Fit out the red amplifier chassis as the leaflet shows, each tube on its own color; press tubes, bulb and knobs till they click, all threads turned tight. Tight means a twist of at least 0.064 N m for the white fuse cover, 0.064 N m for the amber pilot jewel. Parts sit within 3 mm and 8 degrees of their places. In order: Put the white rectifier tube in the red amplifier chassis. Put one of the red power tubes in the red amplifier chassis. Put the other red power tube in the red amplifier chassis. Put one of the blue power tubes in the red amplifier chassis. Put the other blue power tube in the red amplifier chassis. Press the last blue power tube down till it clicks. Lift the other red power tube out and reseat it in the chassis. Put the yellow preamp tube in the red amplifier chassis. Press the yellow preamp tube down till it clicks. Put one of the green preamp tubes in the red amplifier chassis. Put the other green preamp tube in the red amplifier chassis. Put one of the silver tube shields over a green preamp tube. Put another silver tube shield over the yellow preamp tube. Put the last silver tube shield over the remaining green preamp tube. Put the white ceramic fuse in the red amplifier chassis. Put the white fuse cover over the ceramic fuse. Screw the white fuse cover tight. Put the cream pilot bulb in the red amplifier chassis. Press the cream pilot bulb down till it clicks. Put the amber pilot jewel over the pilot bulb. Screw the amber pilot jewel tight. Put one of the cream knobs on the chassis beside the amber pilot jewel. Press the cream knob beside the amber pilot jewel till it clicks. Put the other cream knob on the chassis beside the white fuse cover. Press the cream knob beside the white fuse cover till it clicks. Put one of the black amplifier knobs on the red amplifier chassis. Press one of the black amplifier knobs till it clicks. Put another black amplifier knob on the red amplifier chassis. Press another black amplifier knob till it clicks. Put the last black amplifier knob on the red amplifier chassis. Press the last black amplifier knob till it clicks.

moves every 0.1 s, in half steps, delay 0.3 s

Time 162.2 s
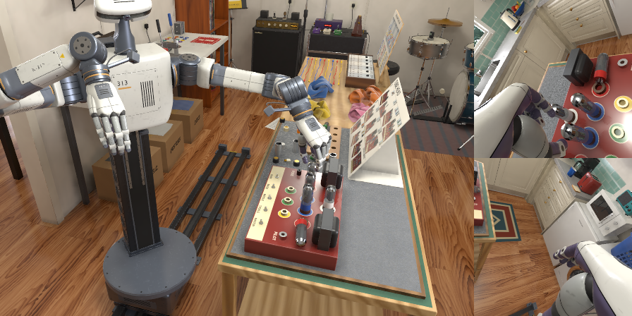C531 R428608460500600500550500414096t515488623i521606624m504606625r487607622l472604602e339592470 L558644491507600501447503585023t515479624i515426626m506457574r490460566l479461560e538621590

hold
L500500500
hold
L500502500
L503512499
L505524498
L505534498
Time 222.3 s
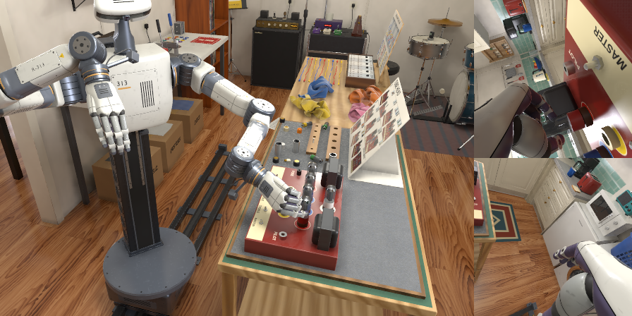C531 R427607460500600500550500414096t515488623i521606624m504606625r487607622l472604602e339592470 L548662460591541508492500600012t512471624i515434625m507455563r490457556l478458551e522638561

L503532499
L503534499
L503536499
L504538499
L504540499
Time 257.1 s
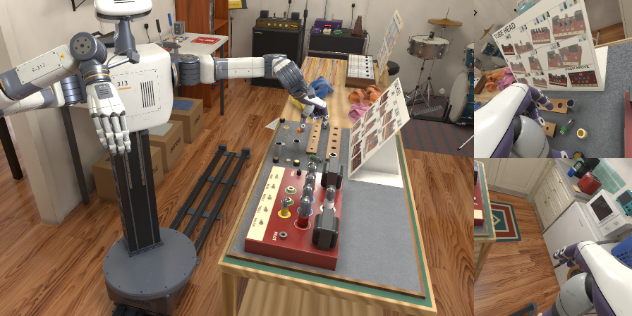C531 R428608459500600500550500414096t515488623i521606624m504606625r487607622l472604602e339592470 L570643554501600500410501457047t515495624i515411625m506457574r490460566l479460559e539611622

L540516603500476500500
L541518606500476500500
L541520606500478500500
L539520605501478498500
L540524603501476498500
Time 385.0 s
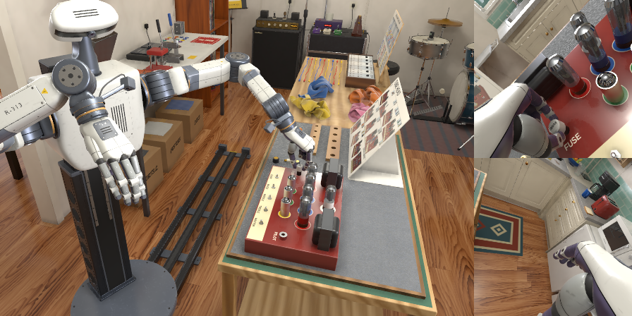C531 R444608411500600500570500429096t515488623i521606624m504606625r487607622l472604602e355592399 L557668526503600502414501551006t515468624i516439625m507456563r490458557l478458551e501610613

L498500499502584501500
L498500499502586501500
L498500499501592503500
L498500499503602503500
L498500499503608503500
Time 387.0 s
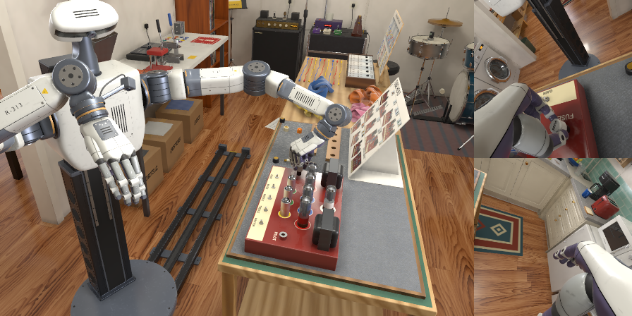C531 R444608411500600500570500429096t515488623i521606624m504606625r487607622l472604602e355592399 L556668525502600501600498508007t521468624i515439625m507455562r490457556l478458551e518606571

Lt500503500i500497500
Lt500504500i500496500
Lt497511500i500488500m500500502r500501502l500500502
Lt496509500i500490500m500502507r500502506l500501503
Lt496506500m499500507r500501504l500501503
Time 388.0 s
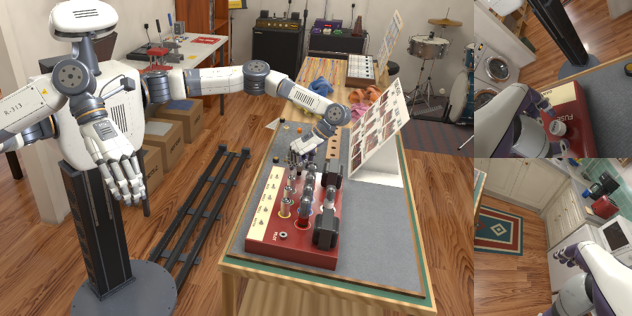C531 R443608411500600500570500429096t515488623i521606624m504606625r487607622l472604602e355592399 L556668525503600501600497508025t516481625i515426626m506455570r490459561l478460556e518606571

Lm500500501r500499501l500500501
Lr500499501
L500496500
L500494500
hold
L500498500
hold
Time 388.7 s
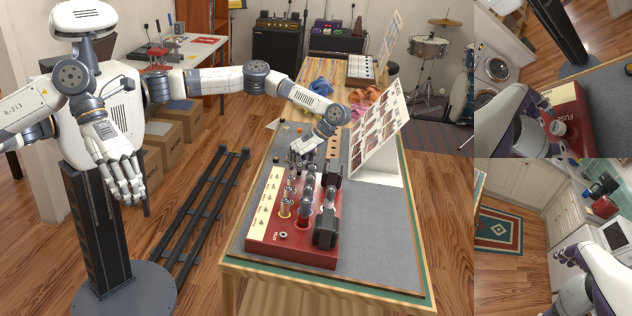C531 R443608411500600500570500429096t515488623i521606624m504606625r487607622l472604602e355592399 L556667525503600501600497508025t515481625i515425626m506456574r490460566l478461560e518606571

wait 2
L500478500
L500454500
L500436500
L500432500e496470501
L500432500
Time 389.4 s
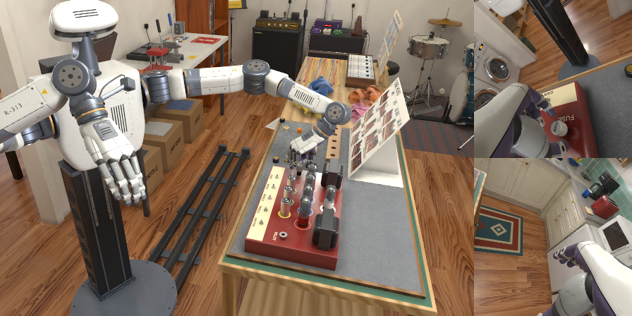C531 R444608411500600500570500429096t515488623i521606624m504606625r487607622l472604602e355592399 L556666525503600501600497508025t515481625i515425626m506456574r490460566l478461560e518605571

L501430498
L500430500e496470494
L500430500e491452490
L498432499e487434483
L498432499e482424474
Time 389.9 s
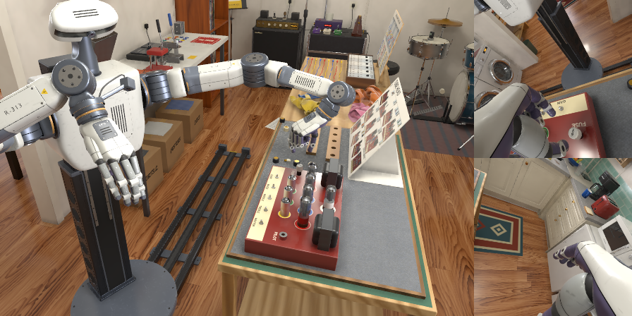C531 R443608411500600500570500429096t515488623i521606624m504606625r487607622l472604602e355592399 L556649525503600501600497508025t515481625i515425626m506456574r490460566l478461560e517599572

L500440500e480430472
L502452501e483444471
L502472501e486464480
hold
hold
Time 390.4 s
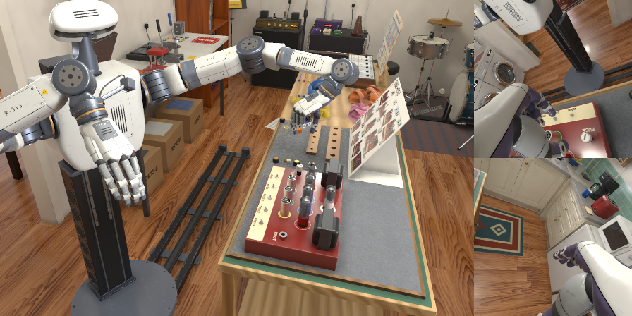C531 R443608411500600500570500429096t515488623i521606624m504606625r487607622l472604602e355592399 L556630525503600501600497508025t515481625i515425626m506456574r490460566l478461560e513581566

hold
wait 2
L498502499500498500500
L498504499503496499500
L497506501507494498500
L497510503511490498500e502504507
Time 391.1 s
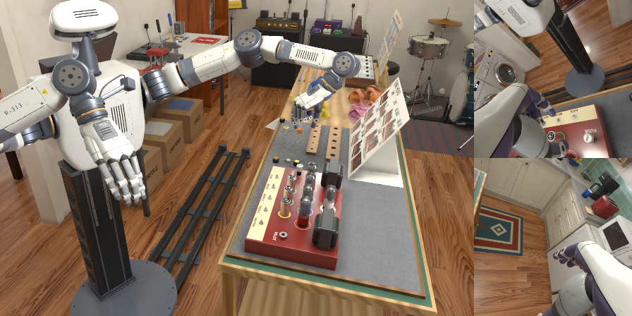C531 R443608411500600500570500429096t515488623i521606624m504606625r487607622l472604602e355592399 L556628525503600501600497508025t515481625i515425626m506456574r490460566l478461560e512579564

L492514504515486499500e500508511
L492518506518480498500e504510514
L490520503521478495500e501510515
L489520502522474491500e504510518
L487520502525470490500e502510520
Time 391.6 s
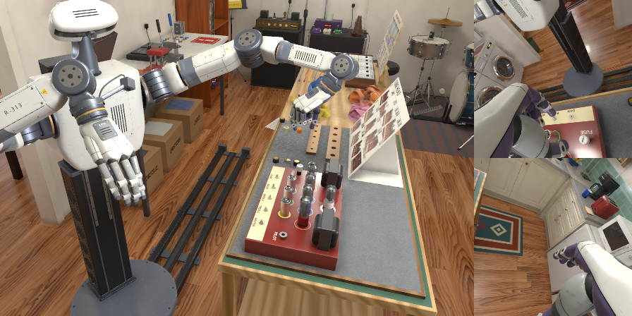C531 R443608411500600500570500429096t515488623i521606624m504606625r487607622l472604602e355592399 L555630526504600508599495515025t515481625i515425626m506456574r490460566l478461560e513580566

L485520501526468488500e501510522
L483520500526464486500e502512524
L482520498525460483500e501514526
L482518496524458481500e501516526
L481516493523456478500e501516528
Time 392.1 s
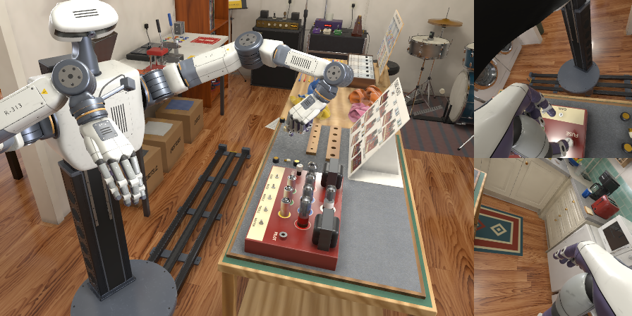C531 R443608411500600500570500429096t515488623i521606624m504606625r487607622l472604602e355592399 L552635527506595530592483535025t515481625i515425626m506456574r490460566l478461560e513582570

L481512489519452477500e500516530
L480510484514450473500e500518530
L481508483510448472500e497518533
L480504480506446470500e497518533
L481498476500444470500e497518531
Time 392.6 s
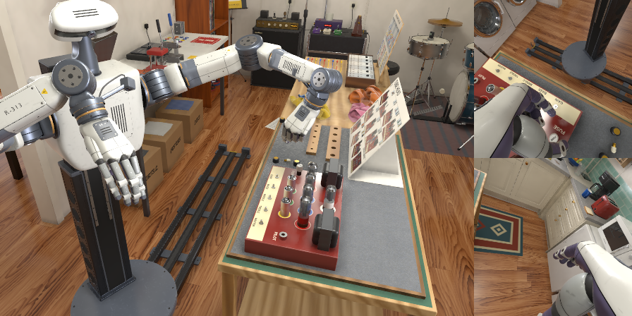C531 R444608411500600500570500429096t515488623i521606624m504606625r487607622l472604602e355592399 L548639527507586551569459560025t515481625i515425626m506456574r490460566l478461560e514586577

L482496474496444471500e494516534
L482492472491442471500e495518532
L483488471486444474500e493514531
L485484469482444474500e494516530
L487478470476446477500e494518530
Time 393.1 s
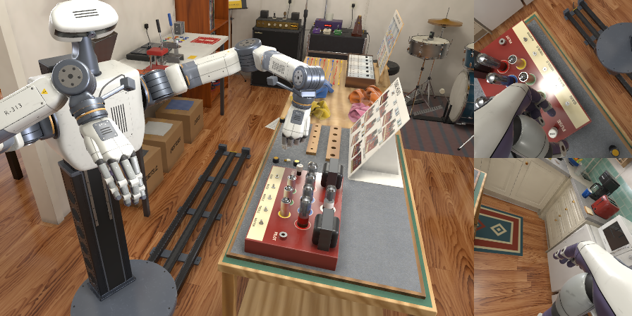C531 R444608411500600500570500429096t515488623i521606624m504606625r487607622l472604602e355592399 L543640522502583556522445580025t515481625i515425626m506456574r490460566l478461560e513590585

L487476470473450480500e492516529
L487472470471454481500e492516527
L487470472469458485500
L488470474471460487500
L489470477472464490500
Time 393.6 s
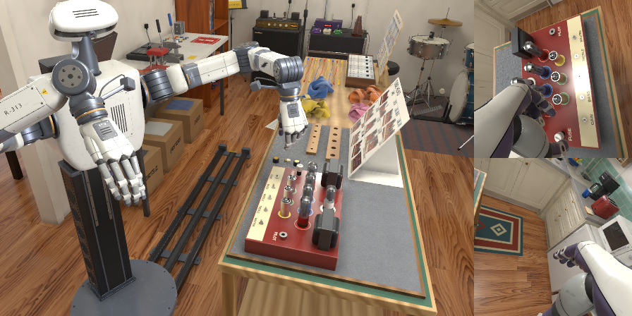C531 R443608411500600500570500429096t515488623i521606624m504606625r487607622l472604602e355592399 L539636514497591541471460587025t515481625i515425626m506456574r490460566l478461560e511594592

L490470480473470492500
L492472482473476492500
L492476487477480494500e495514513
L493480489482484496500
L494486492486488497500
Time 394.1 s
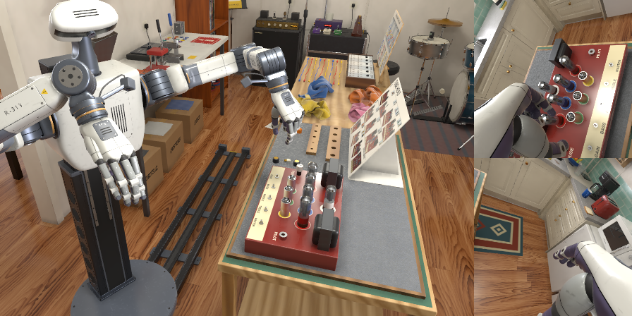C531 R443608411500600500570500429096t515488623i521606624m504606625r487607622l472604602e355592399 L536627506498599514439488578025t515481625i515425626m506456574r490460566l478461560e509597598

L498490495492492499500
L499494497496496501500
hold
hold
hold
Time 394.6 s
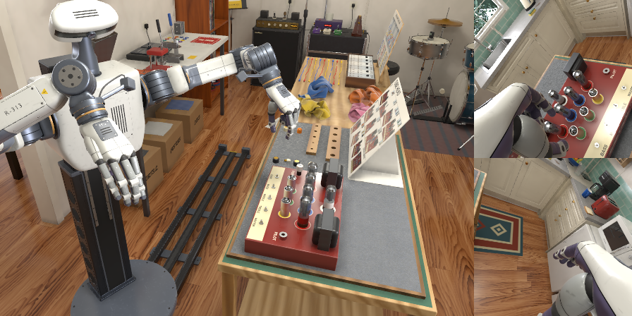C531 R443608411500600500570500429096t515488623i521606624m504606625r487607622l472604602e355592399 L535623503500600501430499571025t515481625i515425626m506456574r490460566l478461560e508598600

hold
Le505516498
Le508528494
Le509532493
L500502500e507526492
Le507526492
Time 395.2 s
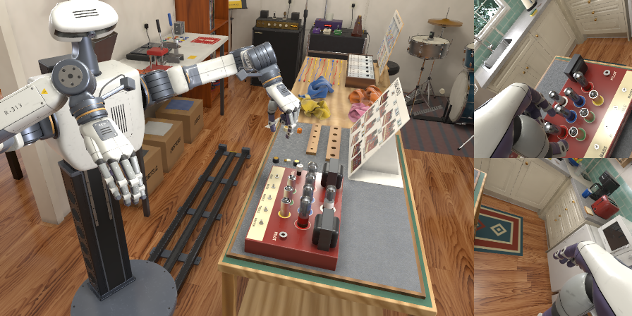C531 R443608411500600500570500429096t515488623i521606624m504606625r487607622l472604602e355592399 L534623503500600500430500571025t515481625i515425626m506456574r490460566l478461560e509599600

Le508528490
Le508528490
Le508528490
Le509528486
Re498502499 L500500500e508532484
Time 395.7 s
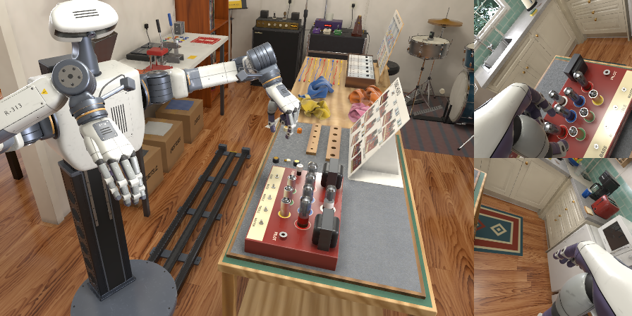C531 R443608411500600500570500429096t515488623i521606624m504606625r487607622l472604602e355592399 L534623503500600500430500571025t515481625i515425626m506456574r490460566l478461560e511606597

Le507534481
Le507536481
Le507538475
Le507542475
Le506546470
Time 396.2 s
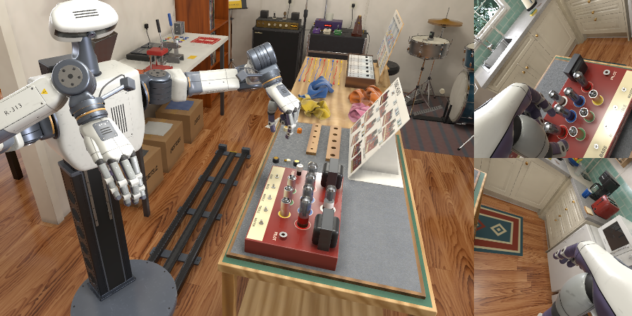C531 R443608411500600500570500429096t515488623i521606624m504606625r487607622l472604602e355592399 L534623503500600500430500571025t515481625i515425626m506456574r490460566l478461560e512614594

Le506550464
Le505552455
Le504554448
L496498505e501542462
L485492524e496504511
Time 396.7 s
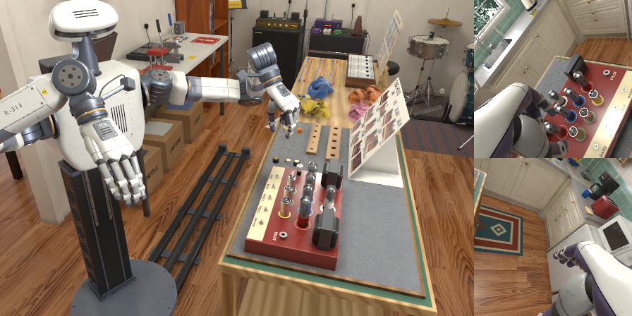C531 R443608411500600500570500429096t515488623i521606624m504606625r487607622l472604602e355592399 L535623503500600500430500571025t515481625i515425626m506456574r490460566l478461560e514625587

L469484546501500498500e489466562
L446482568e474436608
L431486580500498500500e460436626
L429492581501488503500e452436612
L435496575501476503500e446440598
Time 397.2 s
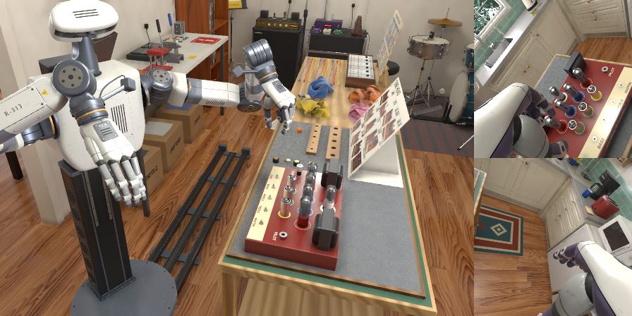C531 R444608411500600500570500429096t515488623i521606624m504606625r487607622l472604602e355592399 L531621509500600500430500571025t515481625i515425626m506456574r490460566l478461560e513630585

L447498566503466503500
L458500559503462503500
L468500554503460503500
L477502551504460501500
L486502546504460501500
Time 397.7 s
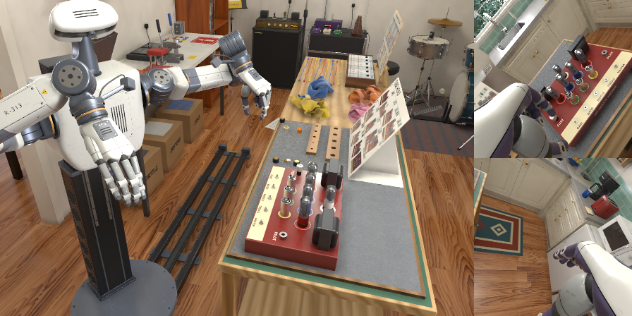C531 R443608411500600500570500429096t515488623i521606624m504606625r487607622l472604602e355592399 L515620528499600501418499557025t515481625i515425626m506456574r490460566l478461560e502614612

L492504542503460503500e481478517
L497506537503462503500e483478513
L502506537504460501500e477464517
L507504534504460501500e476456515
L511504534504460501500e467440516
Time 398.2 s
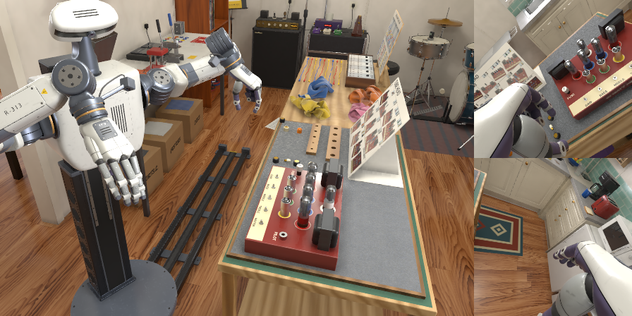C531 R444608411500600500570500429096t515488623i521606624m504606625r487607622l472604602e355592399 L510620540497600503403496526025t515481625i515425626m506456574r490460566l478461560e494605620

L515506531504462501500e459428513
L520506528504460501500e454416509
L522508527504460501500e454408498
L527508525504460501500e457408489
L532508524504460501500e462410480
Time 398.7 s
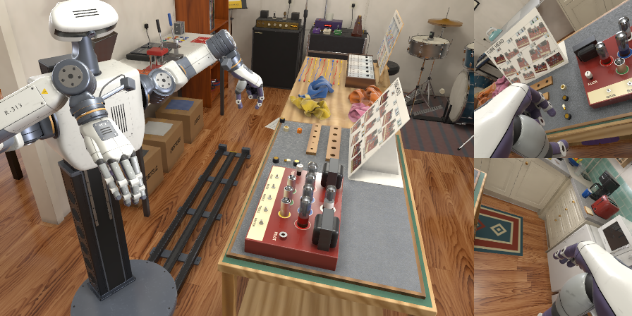C531 R444608411500600500570500429096t515488623i521606624m504606625r487607622l472604602e355592399 L513622548495600505401495491025t515481625i515425626m506456574r490460566l478461560e487593625

L532508522504460501500e482434474
L535508521502462501500e501462473
L539510520502460501500
L542512519504460501500
L544512520504460501500e512462460
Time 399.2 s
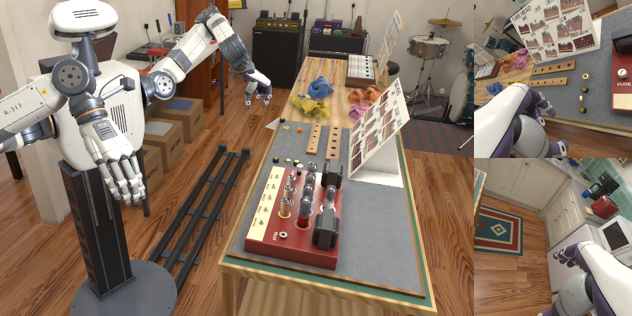C531 R443608411500600500570500429096t515488623i521606624m504606625r487607622l472604602e355592399 L520624554491599506410494457025t515481625i515425626m506456574r490460566l478461560e478571621

L545512518504460501500e508456454
L545512516504460499500e516468455
L546516514504460501500e527486459
L548516515502462501500
L550518516502462501500
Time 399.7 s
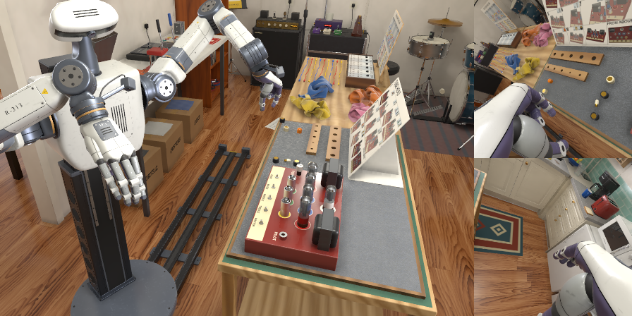C531 R443608411500600500570500429096t515488623i521606624m504606625r487607622l472604602e355592399 L530627559488599504431495428025t515481625i515425626m506456574r490460566l478461560e481563613

L548518515504460499500
L546522514504460501500
L545522512504460501500
L544526514504460501500
L541528515504460499500
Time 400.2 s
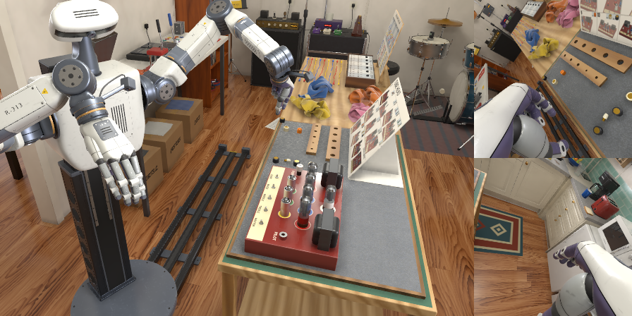C531 R443608411500600500570500429096t515488623i521606624m504606625r487607622l472604602e355592399 L543632563485599502463497407025t515481625i515425626m506456574r490460566l478461560e490562600

L533532514503464499500
L526532511502468501500
L516530510502474501500
L510524508502480501500
hold
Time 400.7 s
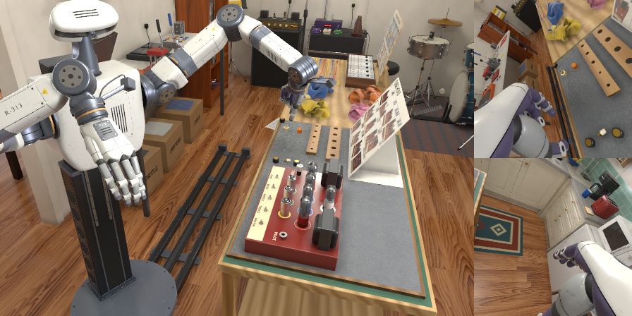C531 R444608411500600500570500429096t515488623i521606624m504606625r487607622l472604602e355592399 L552638566484599500492499400025t515481625i515425626m506456574r490460566l478461560e497565593

hold
hold
hold
hold
Le503512510
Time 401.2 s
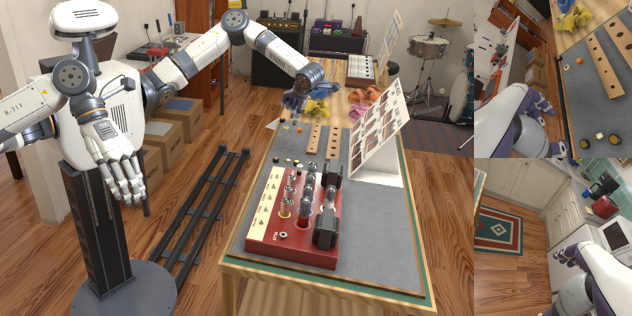C531 R444608411500600500570500429096t515488623i521606624m504606625r487607622l472604602e355592399 L554642567484599499504500400025t515481625i515425626m506456574r490460566l478461560e501567589

Le508532524
L500502500e513548534
Le514550533
Le513550528
Le508538520
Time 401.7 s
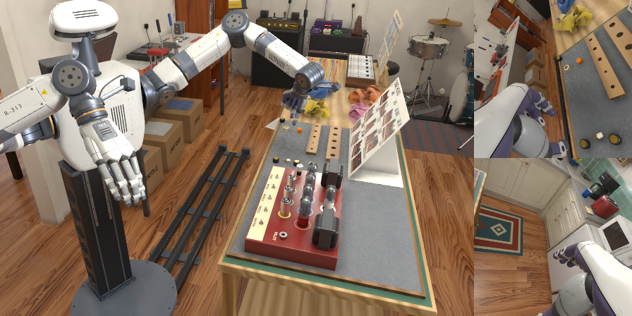C531 R443608411500600500570500429096t515488623i521606624m504606625r487607622l472604602e355592399 L554642567484599499503500400025t515481625i515425626m506456574r490460566l478461560e502573593

L500500500
hold
hold
hold
hold
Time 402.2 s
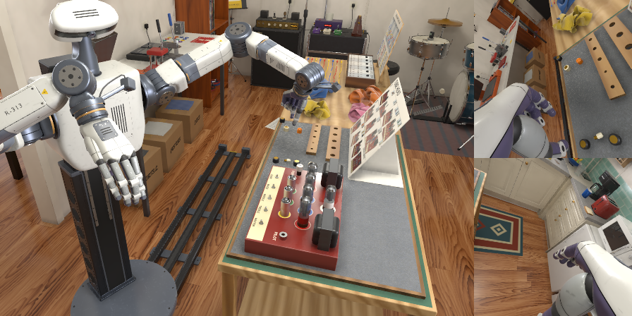C531 R444608411500600500570500429096t515488623i521606624m504606625r487607622l472604602e355592399 L554642567484599499503500400025t515481625i515425626m506456574r490460566l478461560e504580598

Lt500501500i500498500
Lt499508501i499490501
Lt499519501i499479501
Lt500526499i500475498
Lt501522497i501481496
hold
Li500494498
hold
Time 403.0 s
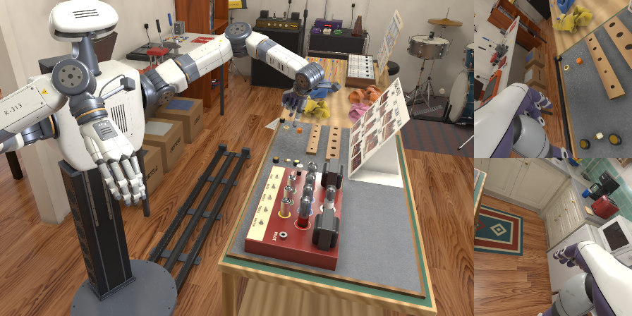C531 R443608411500600500570500429096t515488623i521606624m504606625r487607622l472604602e355592399 L554642567484599499503500400055t514500626i514403626m506456574r490460566l478461560e504580597

hold
hold
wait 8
L498518499t500485502i500510501e501496496
L496540501t500483499i500512501e501490490
L496568501t500485496i500511498e504484478
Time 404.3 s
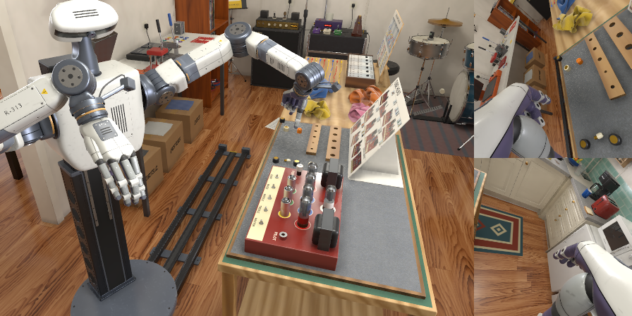C531 R443608411500600500570500429096t515488623i521606624m504606625r487607622l472604602e355592399 L554642567484599499503500400070t515512623i515397625m506456574r490460566l478461560e504580597

L497588501t500490489i500510490e508484467
L496604499t500489484i501512482e516504467
L496608501t501489487i501510485
L497600501t501487493i501510493
L499586502t501490498i501510499
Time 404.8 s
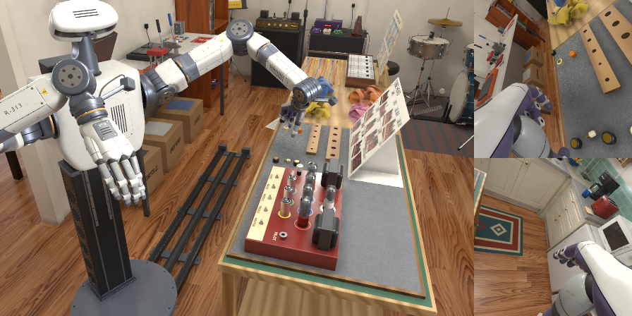C531 R443608411500600500570500429096t515488623i521606624m504606625r487607622l472604602e355592399 L553657567484599500503500400039t516490616i515416619m506456574r490460566l478461560e505577593

L498566499t500497500i501505500
L498546499t501495500i501505500
L498524499t499503500i500502499
Lt500502500i500503500
Lt500498500
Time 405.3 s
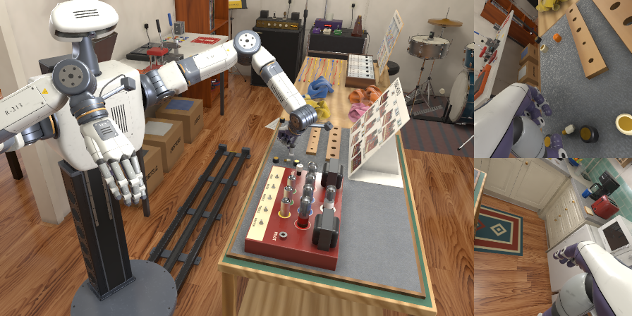C531 R444608411500600500570500429096t515488623i521606624m504606625r487607622l472604602e355592399 L552680567483599500503500400017t517475607i517431608m506456574r490460566l478461560e510585587

L500500500
Lt500499499i500502499
Lt500498500i500501500e499506508
Lt500497499i500504499m500500499l501500499e501524522
Lt501493498i501507498m500500497r500500497l501500497e499536532
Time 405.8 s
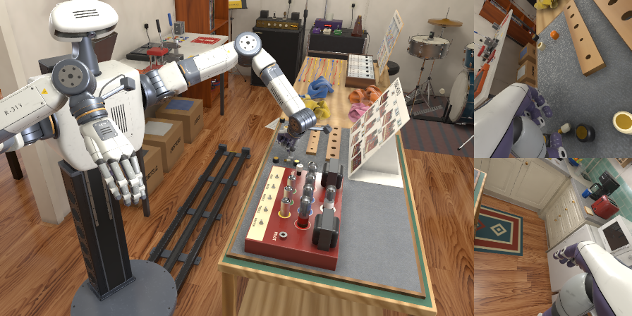C531 R443608411500600500570500429096t515488623i521606624m504606625r487607622l472604602e355592399 L552681567484599499503500400013t517473606i517434608m506456574r490460566l478461560e511586587

Lt501500500i500499500m500500501r500500501l500501500e498544535
Lt500502501m500500501r500500501l500500501e497544533
Lm500500502e496540528
Le499540521
hold
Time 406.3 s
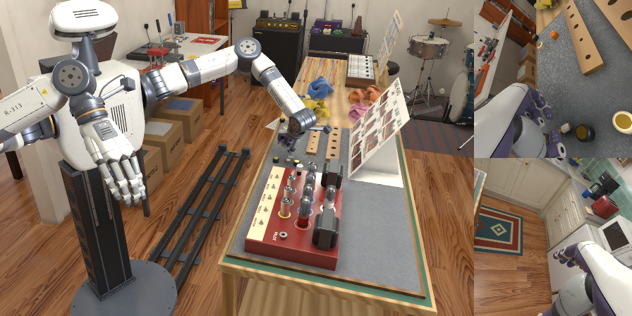C531 R443608411500600500570500429096t515488623i521606624m504606625r487607622l472604602e355592399 L552681567484599499503500400008t518470606i518437607m506457574r490460565l479461559e511592592

hold
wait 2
L500504500500502500500
L500510500500504500500
L500514500500506500500
L501512498500506500500
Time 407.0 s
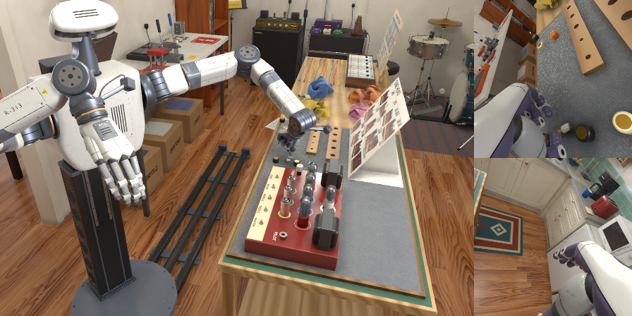C531 R443608411500600500570500429096t515488623i521606624m504606625r487607622l472604602e355592399 L552681567484599500503500400012t517472606i518434608m506457574r490460566l479461560e510599597

L501512498501506498500
L500512500501506498500
L499512502500506500500e502494494
L500512500e503494492
L501512498e503494491
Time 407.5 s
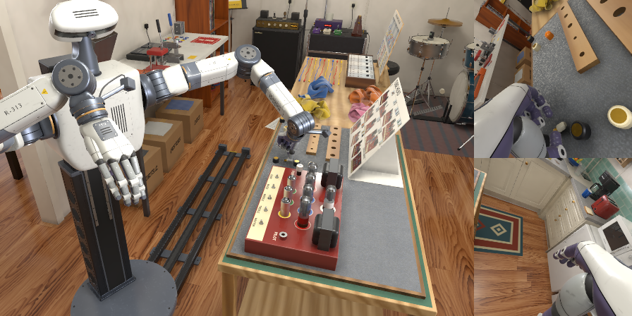C531 R444608411500600500570500429096t515488623i521606624m504606625r487607622l472604602e355592399 L552684567484599501498500400012t517472606i518434608m506457574r490460566l479461560e510599596

L500514500e503498492
L502512501e503496491
L500512500e503498492
L500512500e503496491
L499512502e503496491
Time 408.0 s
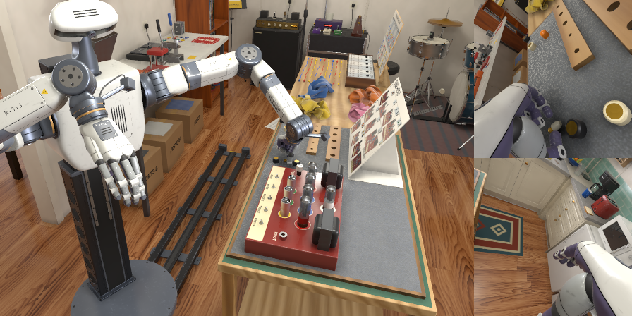C531 R443608411500600500570500429096t515488623i521606624m504606625r487607622l472604602e355592399 L552687567484599501496500400012t517472606i518434608m506457574r490460566l479461560e511598594

L500512500e501490490
Le504496489
L500500500
hold
L500500500i500500501
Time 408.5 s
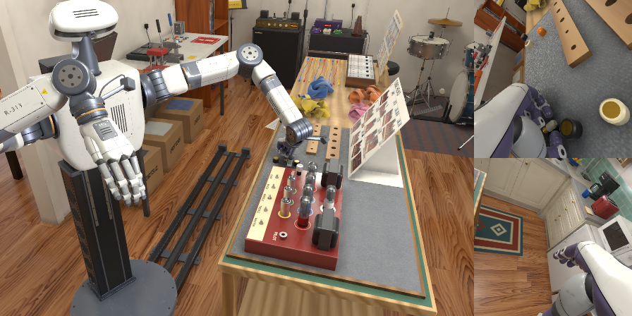C531 R443608411500600500570500429096t515488623i521606624m504606625r487607622l472604602e355592399 L552690567484599501496500400012t517472606i518434607m506457574r490460566l479461560e512597592

hold
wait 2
Lt500495500i500505500
hold
Li500505500
Li500505500
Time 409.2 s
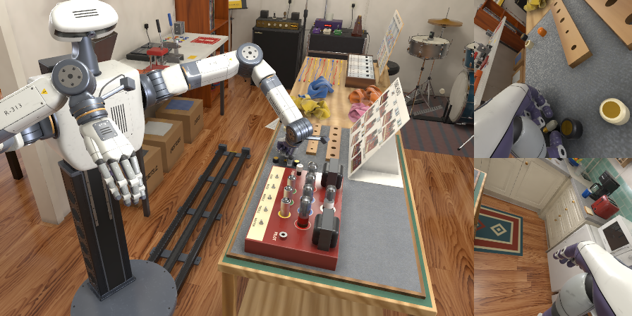C531 R443608411500600500570500429096t515488623i521606624m504606625r487607622l472604602e355592399 L552690567484599501496500400012t517472606i518434608m506457574r490460566l479461560e512597591

Lt500499500i500505500
Lt500498500i500505500
Lt500497500i500505500
L501502498t500500499i500501499
Lt501498498i501503498m500500497r500499498l500500498
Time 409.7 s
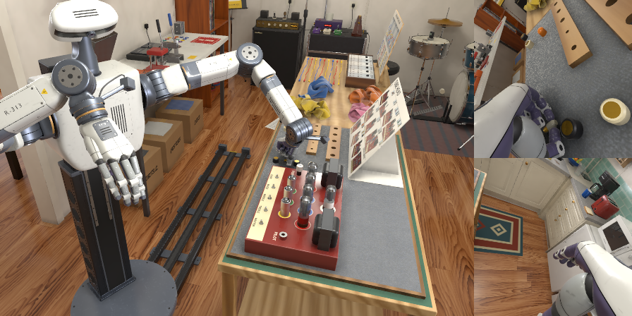C531 R443608411500600500570500429096t515488623i521606624m504606625r487607622l472604602e355592399 L552690567484599501496500400003t517467607i518441608m506457574r490460566l479461560e512597592

Lr500500497
Lt501497499i501504499m500500497r500500497l501500497
Lt500497499m500500497r500500497
Lm500500497r500500497l501499498
Li500504498m500500497r500500497l500500498
